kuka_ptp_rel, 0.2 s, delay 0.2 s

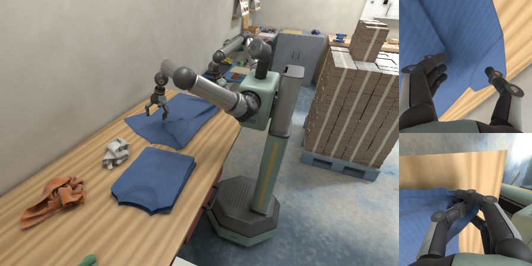R joints 140 43 -129 132 -72 50 -11, 302 -228 933, -44 -1 -90, -90 2 44, 0, tips 0 4 138, 23 -9 140, 0 18 149, -23 -9 140. L joints 129 35 -122 99 -74 18 0, 590 241 952, 19 5 -98, 84 50 19, 76, tips 0 49 145, 23 -44 146, 0 -45 146, -23 -45 146. Torso joints 596. Base. Camera -97 1263 1635, 31 -77 -55, -92 -39 3

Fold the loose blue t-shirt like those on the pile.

R: PTP_REL {A1 0.18, A2 -0.07, A3 0.10, A4 -0.07, A5 -0.11, A6 0.28, A7 -0.03}
L: PTP_REL {A1 -1.17, A2 -0.27, A3 0.12, A4 -0.15, A5 -0.17, A6 1.63, A7 6.93}
L: GRIP(59.2)
L: SET_thumb({thumb_x 0.0, thumb_y -7.2, thumb_z 0.0})
L: SET_index({index_x 0.0, index_y 2.7, index_z 0.0})
L: SET_middle({middle_x 0.0, middle_y 2.8, middle_z 0.0})
L: SET_ring({ring_x 0.0, ring_y 2.8, ring_z 0.0})
SET_torso({t1 -1.6})
